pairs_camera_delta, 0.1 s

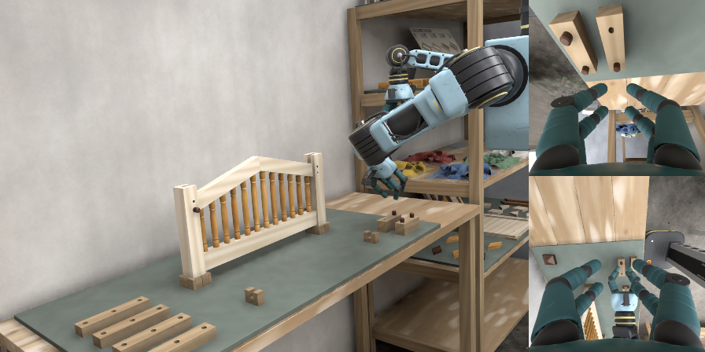R 438 -160 1608, 10 98 17, 69 6 -73, 40, tips 18 -28 131, 19 28 131, -19 28 131, -19 -28 130. L 399 47 1558, 47 73 50, -63 -11 77, 24, tips 19 20 131, 19 -20 131, -19 -20 131, -19 20 131. Base. Camera 485, -8 -98 -18

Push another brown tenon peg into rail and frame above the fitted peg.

R: position x=+0 y=+0 z=+0 rotation rx=+0.0 ry=+0.0 rz=-0.1 grip=+1 thumb thumb_x=+0 thumb_y=+0 thumb_z=+0 index index_x=+0 index_y=+0 index_z=+0 middle middle_x=+0 middle_y=+0 middle_z=+0 ring ring_x=+0 ring_y=+0 ring_z=+0 | L: position x=+17 y=+27 z=+19 rotation rx=+0.5 ry=-1.6 rz=-2.7 grip=-1 thumb thumb_x=+0 thumb_y=+0 thumb_z=+0 middle middle_x=+0 middle_y=+0 middle_z=+0 ring ring_x=+0 ring_y=+0 ring_z=+0 | base forward=+0 left=+0 turn_left=+0.0
